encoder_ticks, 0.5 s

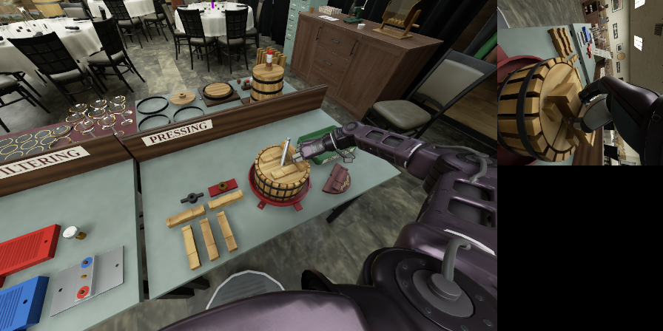R joints 66 70 -86 77 144 -56 -132, 492 -315 949, 49 20 -85, -19 97 12, 26, tips 13 19 104, 19 58 105, 5 58 105, -9 35 47, -18 35 42. Torso joints 732. Base. Head -14 52. Camera 124 -23 1447, 60 -15 -78, -25 -97 0
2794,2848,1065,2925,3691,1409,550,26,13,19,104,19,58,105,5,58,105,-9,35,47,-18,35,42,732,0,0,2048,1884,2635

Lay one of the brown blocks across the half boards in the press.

2822,2862,1042,2994,3588,1469,619,12,14,42,97,18,46,102,5,45,101,-9,35,47,-18,35,42,732,0,0,2048,1885,2635
